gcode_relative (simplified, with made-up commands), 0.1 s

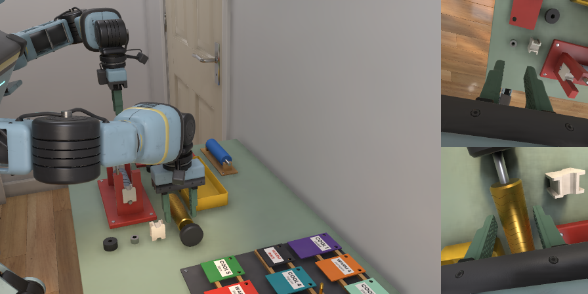R 557 -74 827, 2 -4 -100, -96 -26 -1, 49. L 394 253 973, 0 0 -100, 26 -96 0, 28. Base. Camera 563 -939 1381, 9 91 -41, 100 -10 0

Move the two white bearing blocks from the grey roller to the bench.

T1 G91 G1 X-1.0 Y0.4 Z13.1 A-0.2 B0.2 C0.8 S49.3
T2 G91 G1 X0.4 Y-7.8 Z0.9
